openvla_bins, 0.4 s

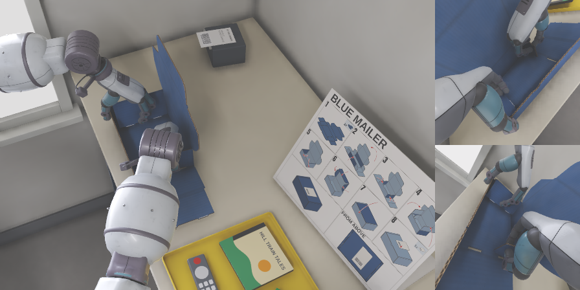R -115 36 1397, 21 53 82, -13 -81 57, 0, tips 23 40 132, 29 58 133, 9 57 78. L -262 -83 1464, -19 57 80, -98 -3 -22, 77, tips 22 -9 153, 29 -104 155, 6 -109 154. Base. Camera 1141, 0 -63 -77

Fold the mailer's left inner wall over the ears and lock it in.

128 128 128 128 128 128 0 128 128 128 128 128 128 128 128 128 117 125 133 129 168 166 159 129 131 128 128 125 128 129 127 128 128 128 128
